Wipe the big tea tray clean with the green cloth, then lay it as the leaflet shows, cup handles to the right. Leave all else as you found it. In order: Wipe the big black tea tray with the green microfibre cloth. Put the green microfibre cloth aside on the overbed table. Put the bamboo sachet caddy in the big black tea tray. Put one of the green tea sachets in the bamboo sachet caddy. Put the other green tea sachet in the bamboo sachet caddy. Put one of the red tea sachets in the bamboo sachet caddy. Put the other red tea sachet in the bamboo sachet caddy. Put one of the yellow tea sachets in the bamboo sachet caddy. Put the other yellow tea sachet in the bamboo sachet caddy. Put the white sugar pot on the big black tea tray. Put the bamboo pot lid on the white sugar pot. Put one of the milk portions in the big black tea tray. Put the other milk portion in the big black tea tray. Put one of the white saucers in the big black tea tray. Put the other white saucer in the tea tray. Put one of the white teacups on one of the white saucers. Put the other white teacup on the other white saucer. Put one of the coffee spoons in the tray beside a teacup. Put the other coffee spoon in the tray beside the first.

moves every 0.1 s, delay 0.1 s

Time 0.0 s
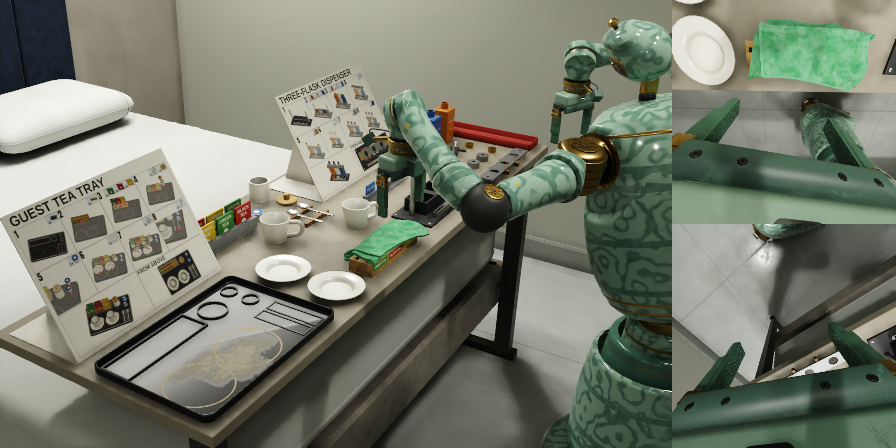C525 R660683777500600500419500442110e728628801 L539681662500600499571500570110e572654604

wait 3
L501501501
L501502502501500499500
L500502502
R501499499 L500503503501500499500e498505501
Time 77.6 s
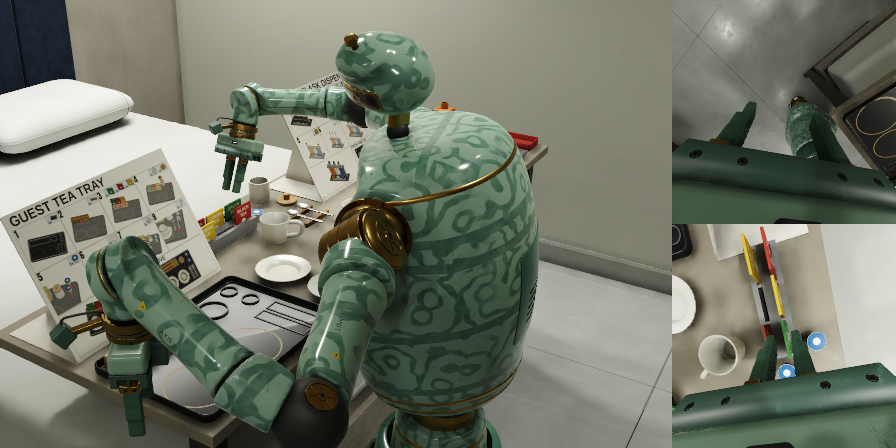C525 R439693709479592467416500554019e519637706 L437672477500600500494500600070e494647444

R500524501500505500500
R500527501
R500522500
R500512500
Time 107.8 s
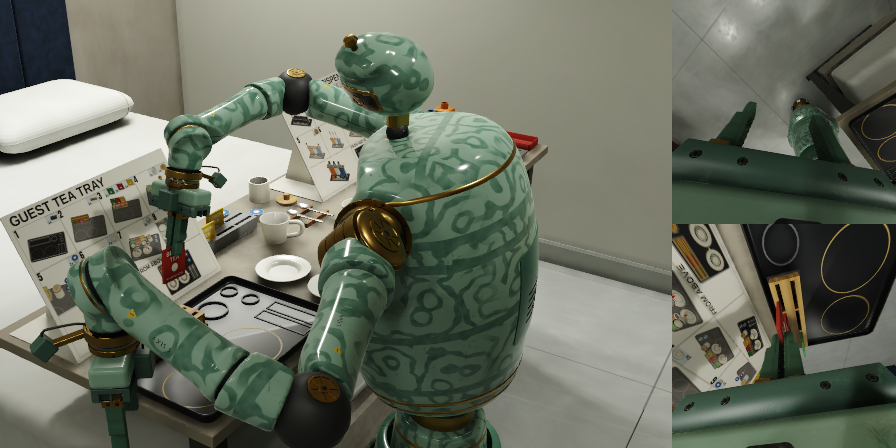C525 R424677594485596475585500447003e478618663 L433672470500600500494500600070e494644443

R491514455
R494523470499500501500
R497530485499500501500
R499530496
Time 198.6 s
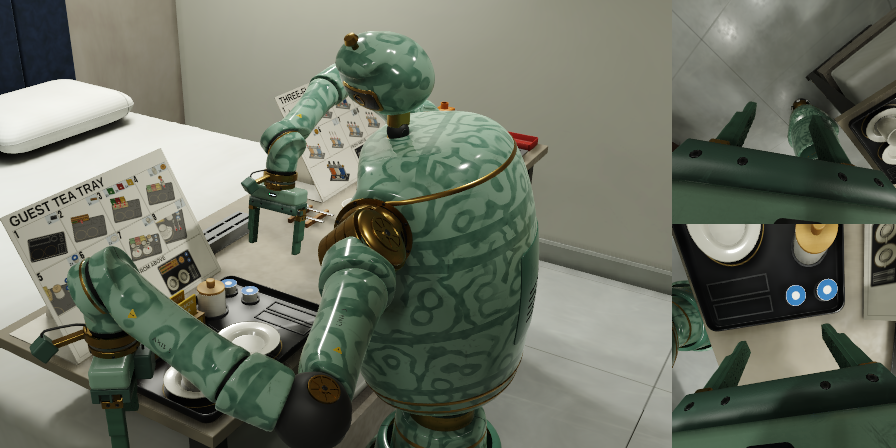C525 R473690637491598484414500551094e520616704 L433672469500600500494500600070e495644443

R525502554504509498500e555507519
R526502553503509498500
R526502552503509497500
R527502552503509496500e555526504
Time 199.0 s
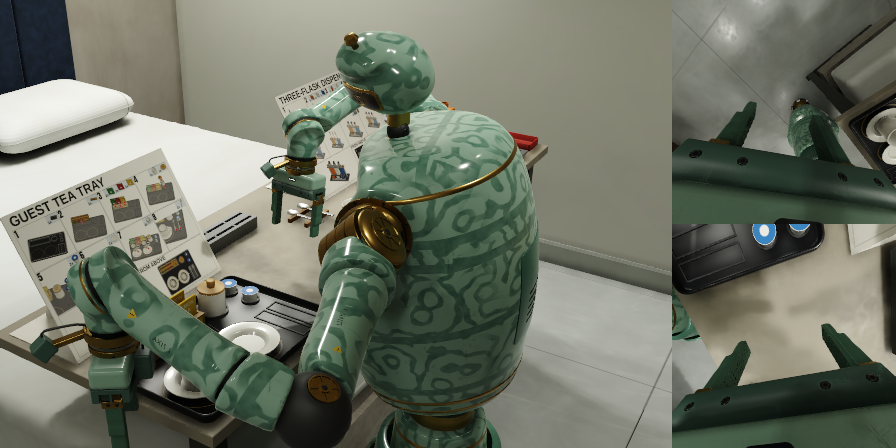C525 R483691659491599489421500561094e545622711 L433672469500600500494500600070e495644443

R527502552503509497500e554529501
R529502552503509497500
R530501551503509497500
R530501550503509496500
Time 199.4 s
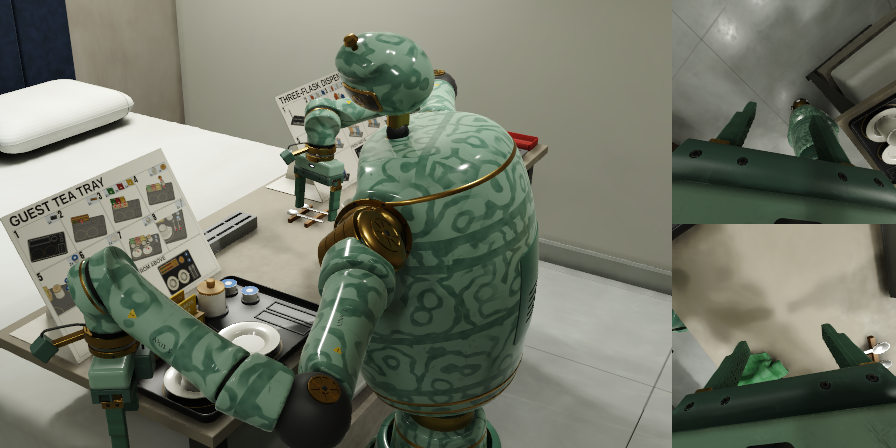C525 R494691681493600493430500571094e568634709 L433672469500600500494500600070e495645443

R531503550503509496500
R531504550503509496500
R531505549503509496500
R529507545503508497500
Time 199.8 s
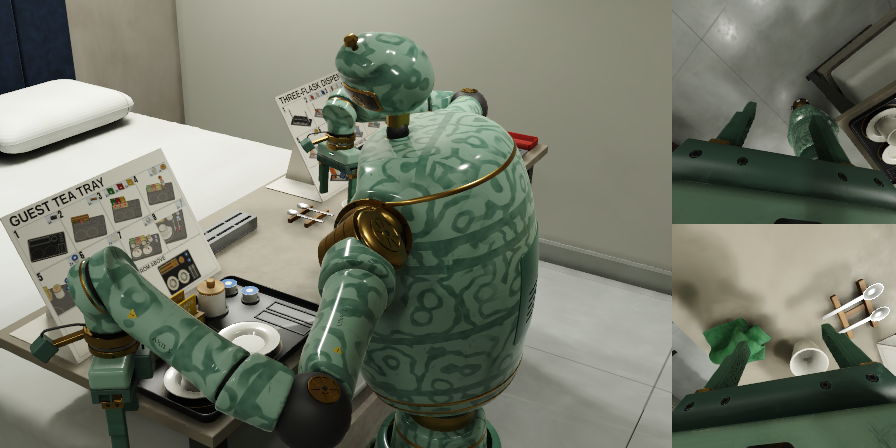C525 R506692702497600497440501580094e582640704 L433672469500600500494500600070e495644443

R522510534503506497500
R515512523502504498500e508505495
R508509512
hold
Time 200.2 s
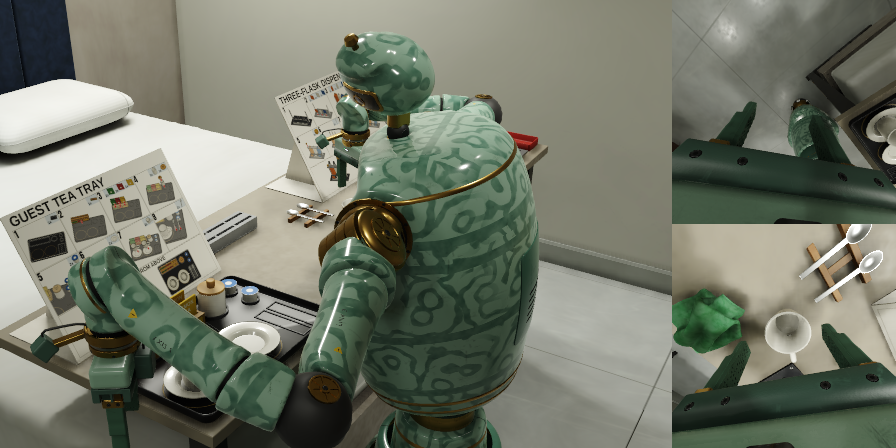C525 R514696715499600499446500584094e586642702 L433672469500600500494500600070e495644443

hold
hold
R501512501
R501525501
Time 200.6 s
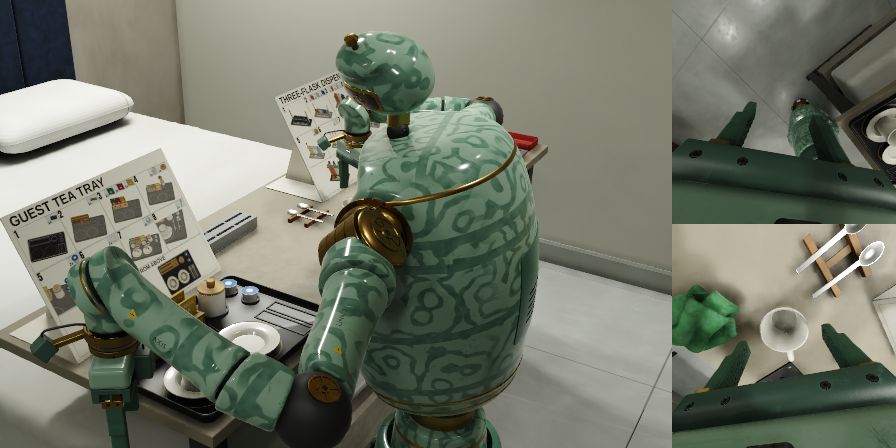C525 R515697715499600500446500584094e586642702 L433672469500600500494500600070e495644443

R501528501
R501523500
R501513500
hold
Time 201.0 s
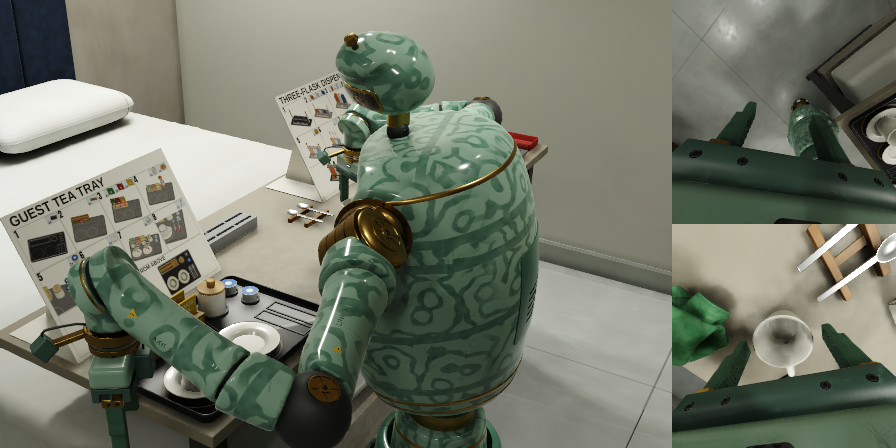C525 R515708715500600500446500584094e585642702 L433672469500600500494500600070e495644443

R500500500
R500500500500500500464
hold
hold
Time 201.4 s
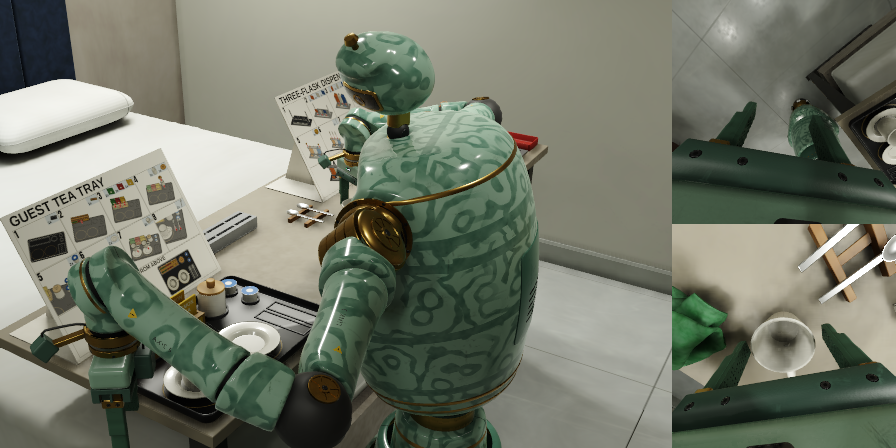C525 R515708716500600500446500584073e585642702 L433672469500600500494500600070e495644443

hold
hold
hold
R498484496
R494470489500499500500
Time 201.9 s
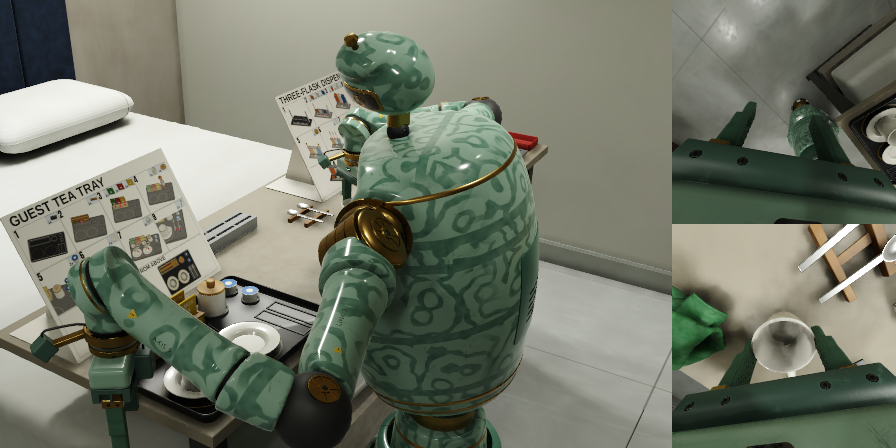C525 R515706715499600500446500584069e585642702 L433672470500600500494500600070e495644443

R485470475500497500500
R477477463500496500500
R473486456500495500500
R473492454500495500500
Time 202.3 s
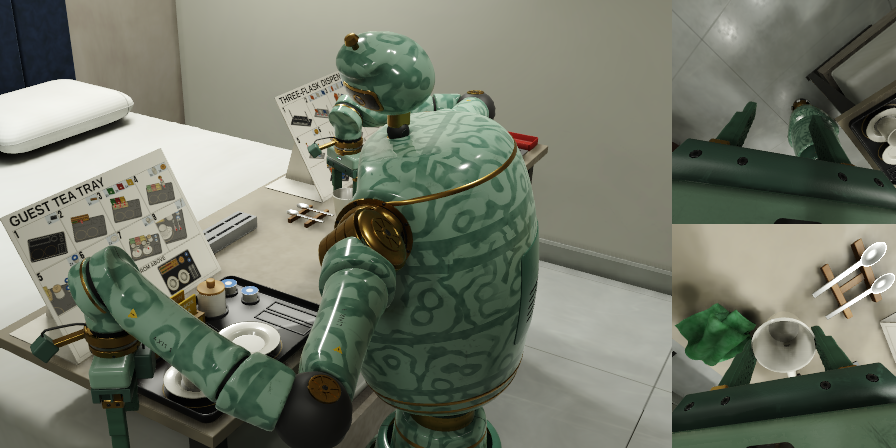C525 R506696701500600500442500581069e579638706 L433672469500600500494500600070e495644443

R473497453500495500500
R473498452499495500500
R473499451499495500500e451480511
R474499450499495501500e446477506
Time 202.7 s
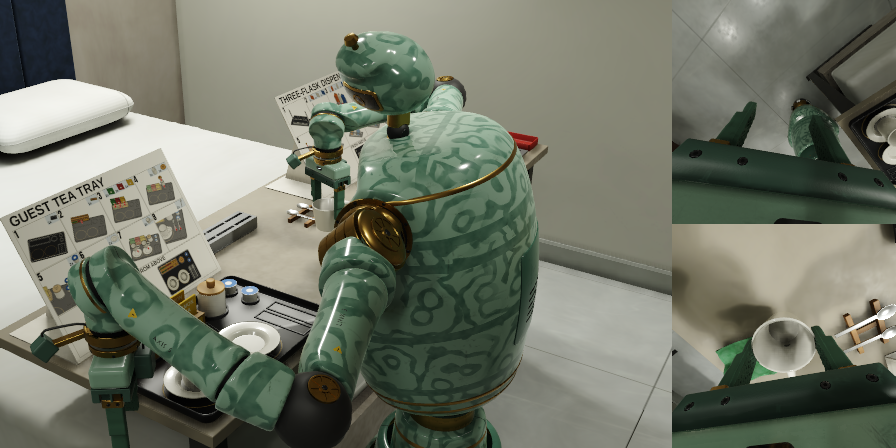C525 R495696681500600500436500577069e560631711 L433672469500600500494500600070e495644443

R476499450500495501500
R477499450500495500500
R478499449499495500500
R478499448499496501500
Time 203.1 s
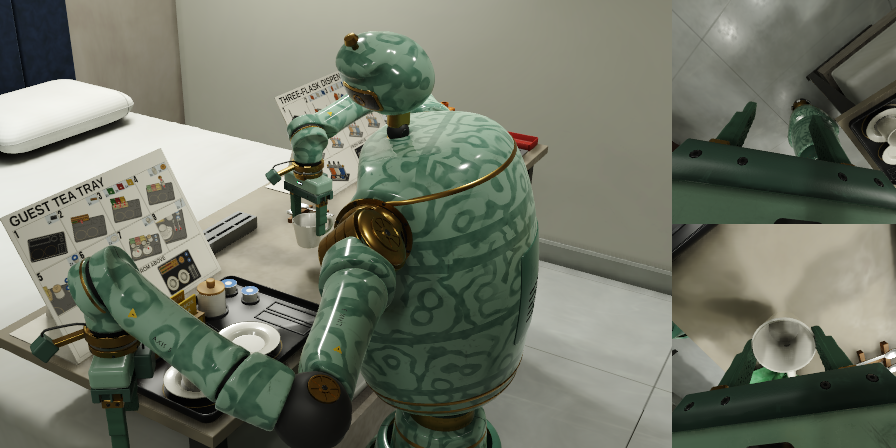C525 R485696660501600501430500572069e534623710 L433672469500600500494500600070e495644443

R480500448499496501500
R481500448499495500500e442494476
R481499447499495500500
R482499447499495501500
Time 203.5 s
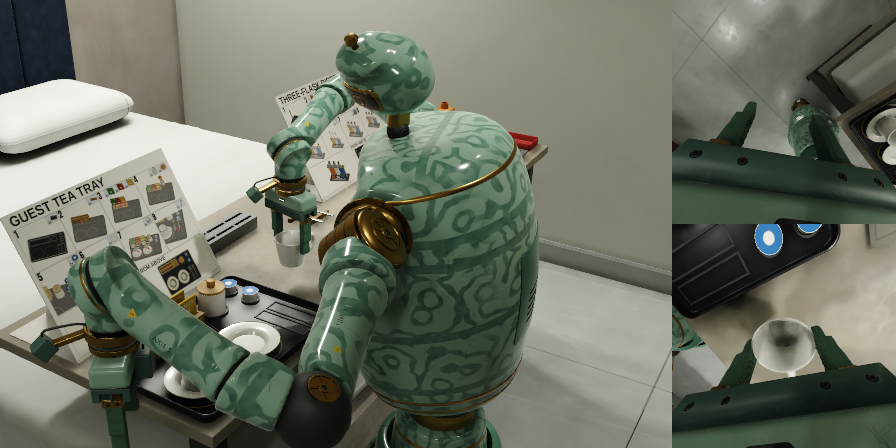C525 R477696638501600501426500567069e509621699 L433672469500600500494500600070e495644443

R484499446499495501500
R485499446500495501500
R485499446500495500500
R485500446499496500500
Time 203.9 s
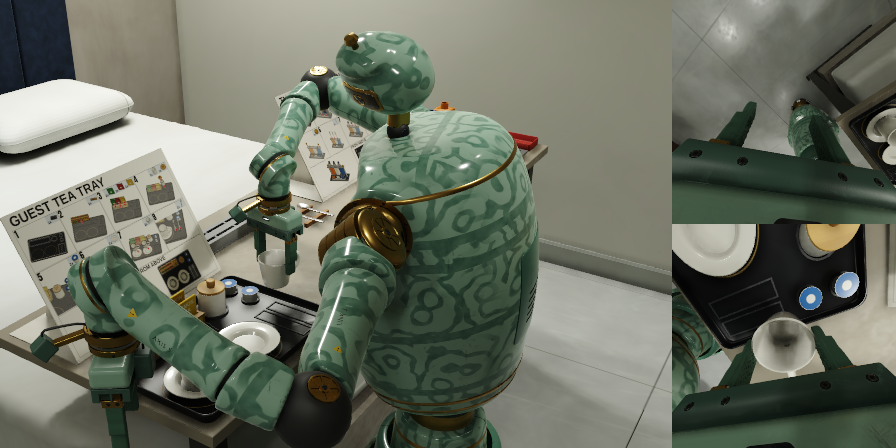C525 R470696616500600501421500562069e489622682 L433672469500600500494500600070e495644443

R485500446499496501500
R485501447499495501500
R485503448499495501500
R487505452499496500500
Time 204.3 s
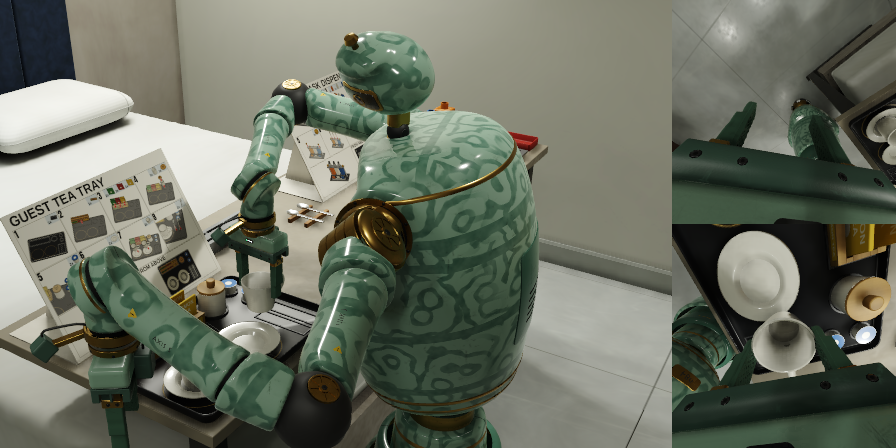C525 R464697593500600500417500556069e477624662 L433672469500600500494500600070e495644443

R490508463500497500500
R493510476500498501500
R496507489
hold
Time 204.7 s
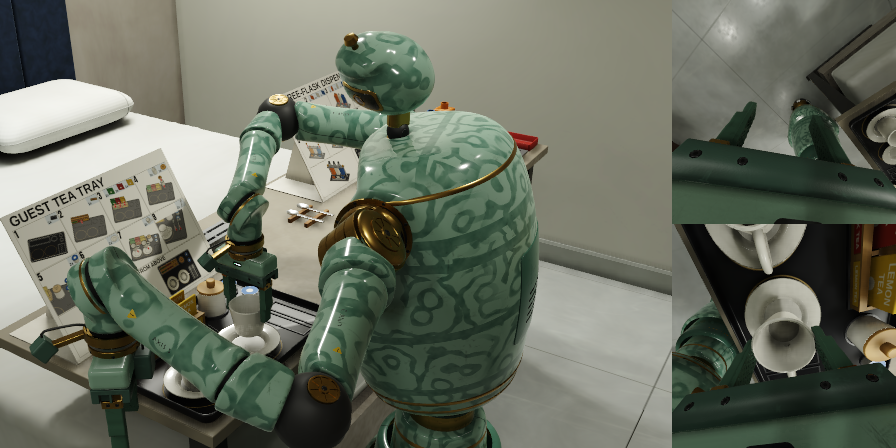C525 R461700582500600501416500554069e473627651 L433672469500600500494500600070e495644443

hold
R501499500
hold
R500501499
R499503499500499500500
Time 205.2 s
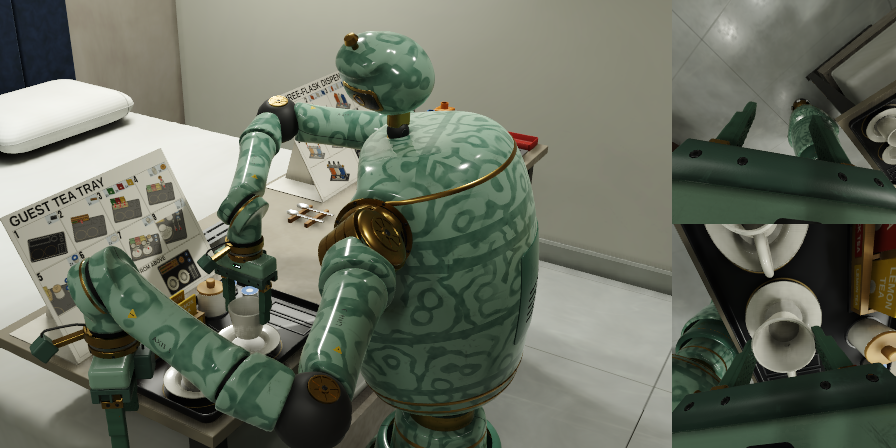C525 R461700582500600500416500554069e473627651 L433672469500600500494500600070e495644443

R499504499
R500504499
R500504500
R500504500
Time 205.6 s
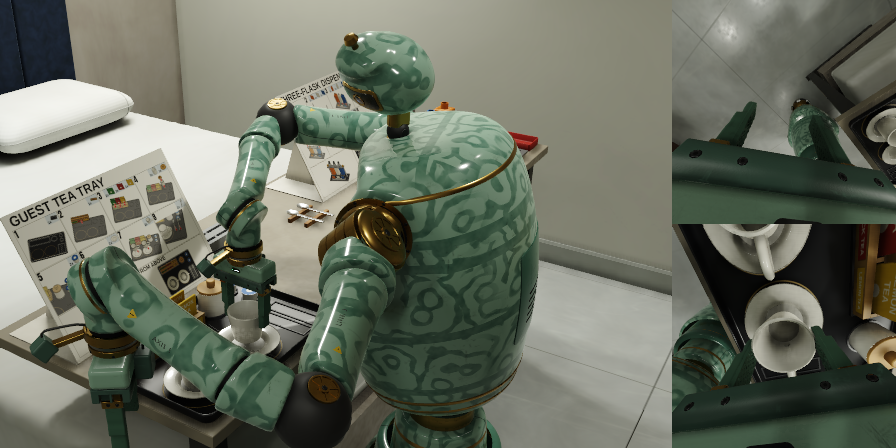C525 R461702582500600500415500553069e473628650 L433672469500600500494500600070e495644443

R500504500
R500504500
R500504500
R501504500
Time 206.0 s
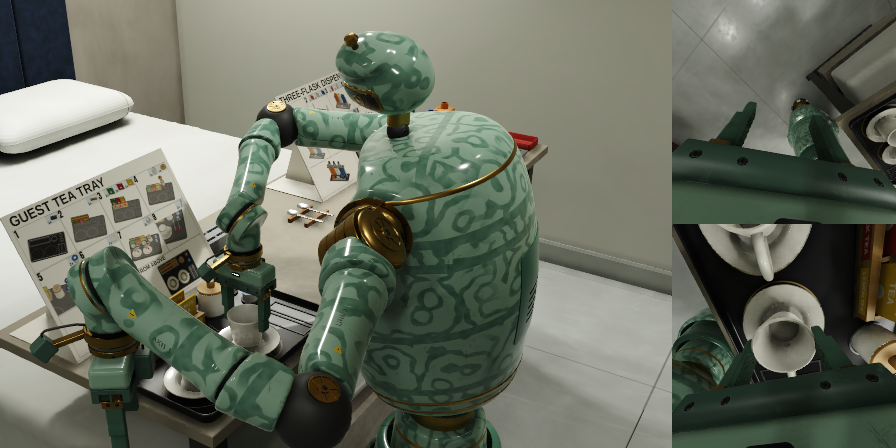C525 R461705582500600500415500553069e473630650 L433672469500600500494500600070e495644443

R501504500
R501503500
R500502500
R500501500500500500515
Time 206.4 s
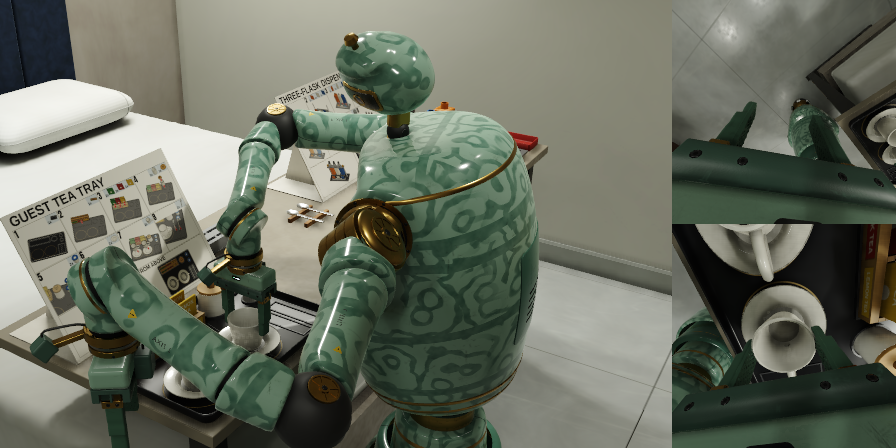C525 R461706582500600500415500553069e473630650 L433672469500600500494500600070e495644443

hold
hold
hold
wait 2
R501486500
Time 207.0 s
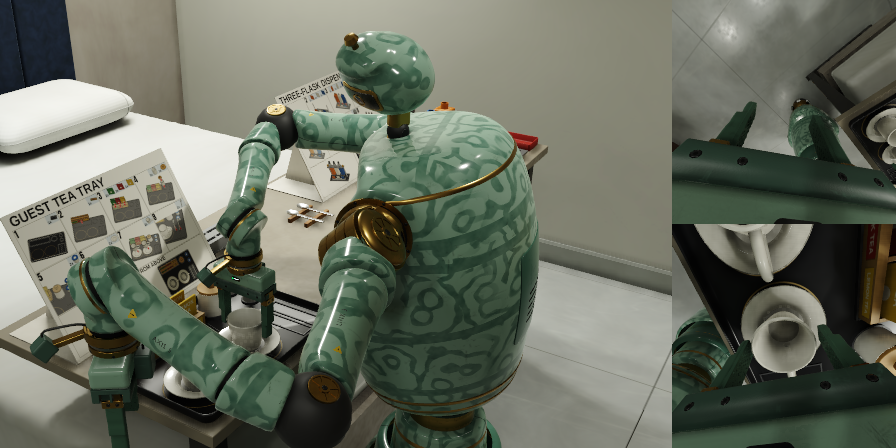C525 R461706581500600500415500553084e473631650 L433672469500600500494500600070e495644443

R501472502
R502466510500503500500
R504469521500507500460
R506479536500512500460
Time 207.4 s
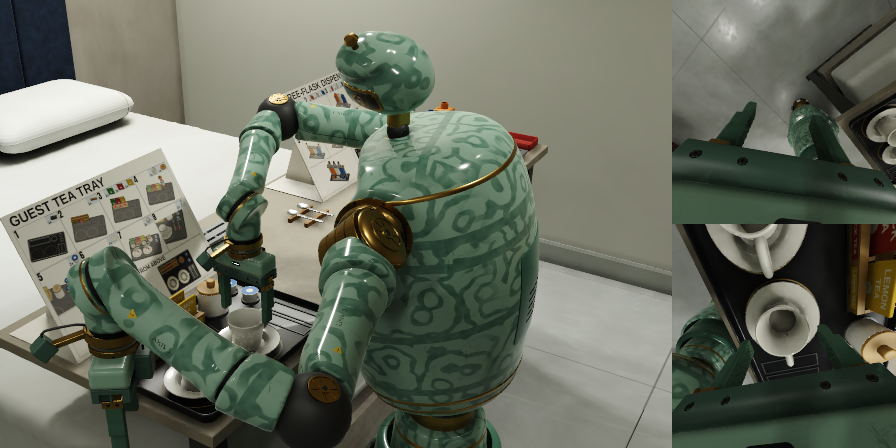C525 R461696584500600500417500556082e475623655 L433672469500600500494500600070e495644443

R508490549500516500460
R509498556500518500478
R509502557500518499500
R510505557500519499500
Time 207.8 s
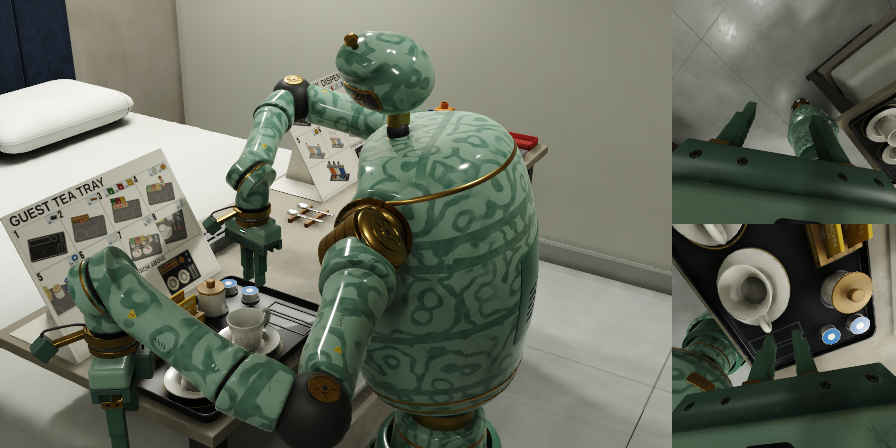C525 R464692605499600500432500573022e485621676 L433672469500600500494500600070e495644443

R510506556501519500500
R510506556501518500500
R509506556500518499500
R510506557500518499500
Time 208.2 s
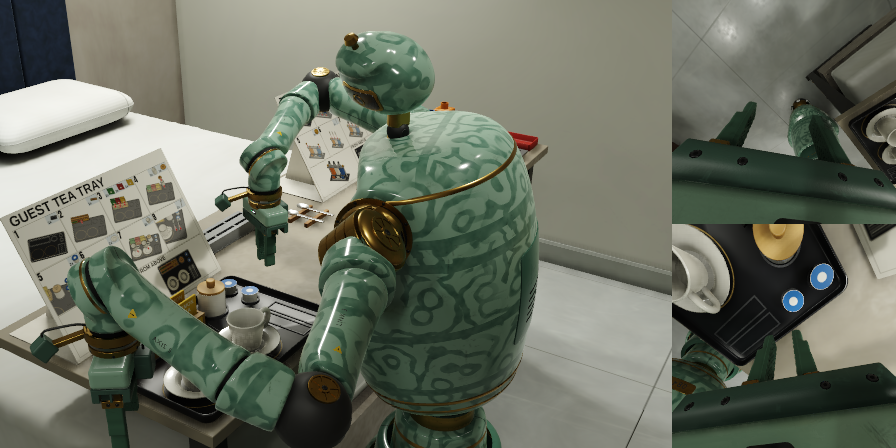C525 R468694629500600500454500589022e501623695 L433672469500600500494500600070e495644443

R510506557501518500500
R510505557501519500500
R509505557501519500500
R509506557501518500500
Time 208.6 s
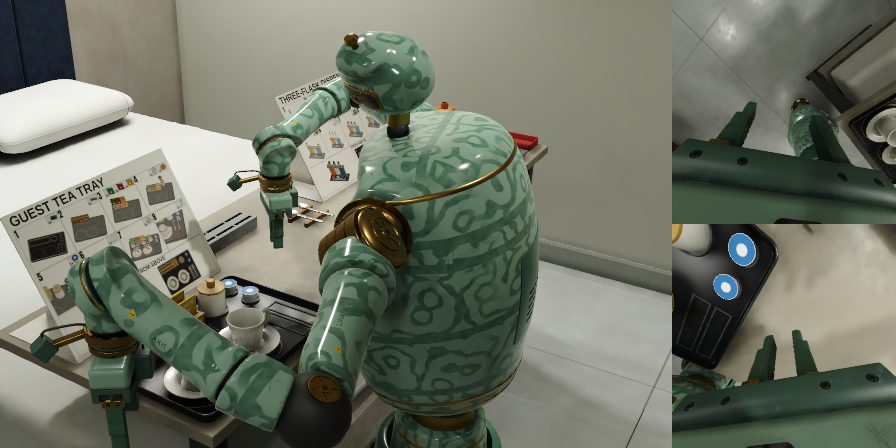C525 R472696653500600499480501598022e522626706 L433672469500600500494500600070e495644443

R509506557501518500500
R509506557500519500500
R510505557500519500500
R510506557501518499500
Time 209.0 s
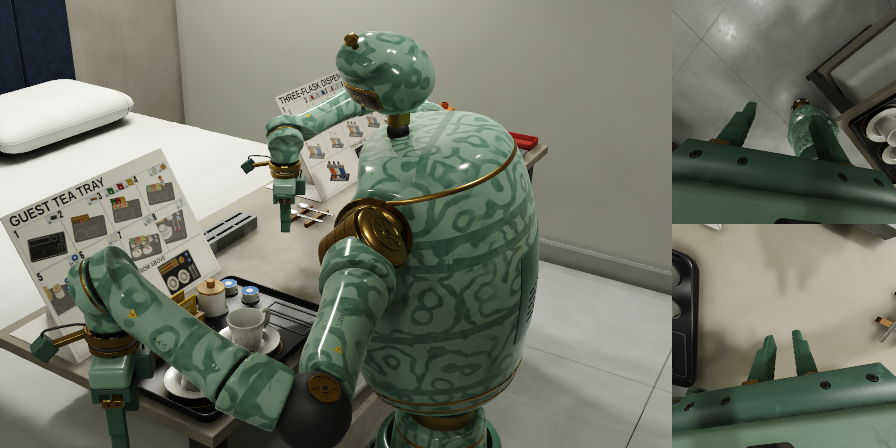C525 R475699676499600499507501600022e540629711 L433672469500600500494500600070e495644443

R510506557501518499500
R509506557501518500500
R509507557501518500500e519501501
R509509555501518500500e512500500
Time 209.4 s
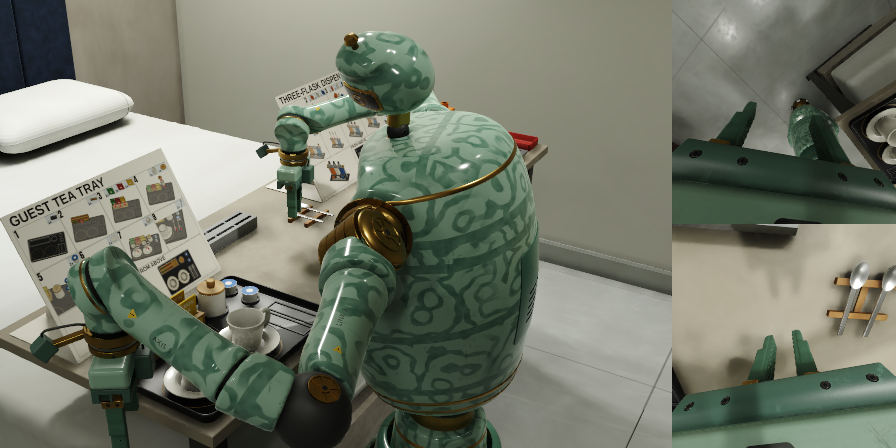C525 R479701700500600499533501594022e550631712 L433672469500600500494500600070e495645443

R508510550501517500500
R507512539501513500500
R504513526501508500500
R502509513
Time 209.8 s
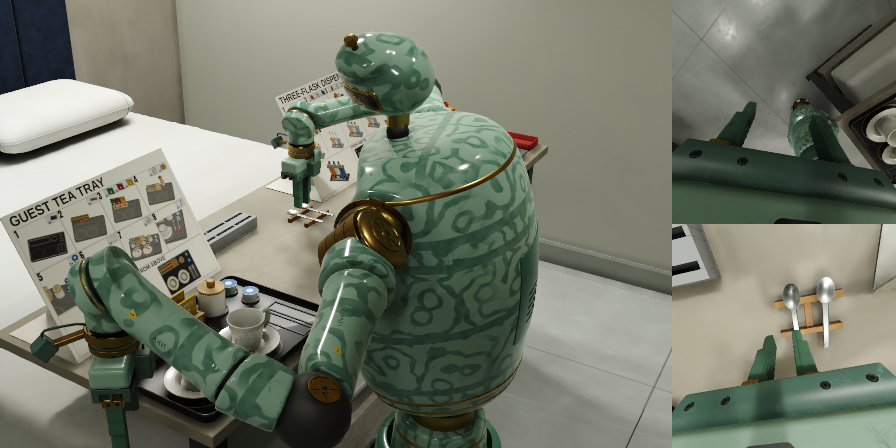C525 R482706719500600499552501585022e551632712 L433672469500600500494500600070e495645443

R500503504501501500500
hold
hold
R500509501
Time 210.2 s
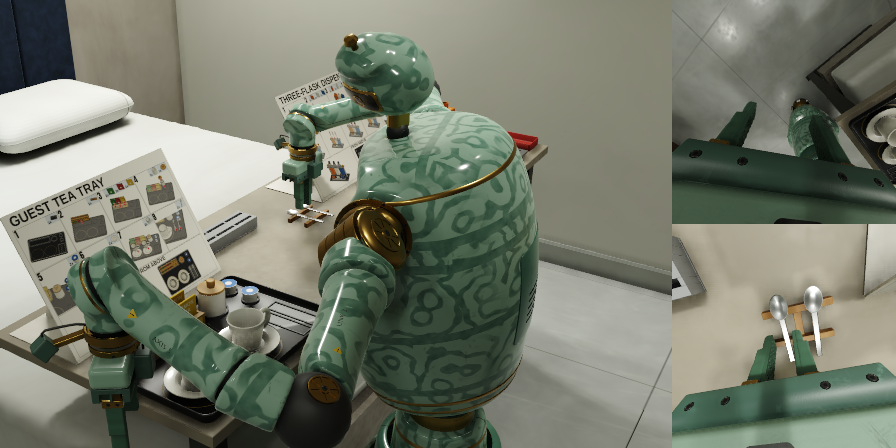C525 R482707721500600500554500584022e551632712 L433672469500600500494500600070e494645443

R501517501500499500500
R501519501
R500515500
R500508500
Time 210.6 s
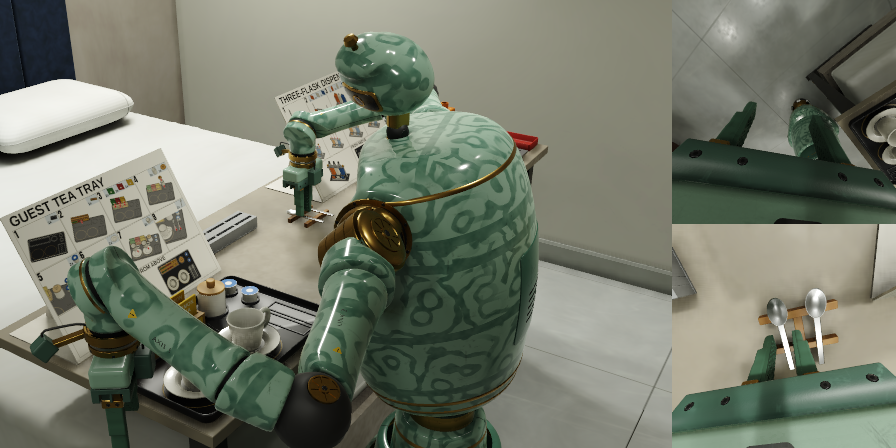C525 R482714721500600500553500585022e549634712 L433672469500600500494500600070e494645443

hold
hold
R500499500500500500478
hold
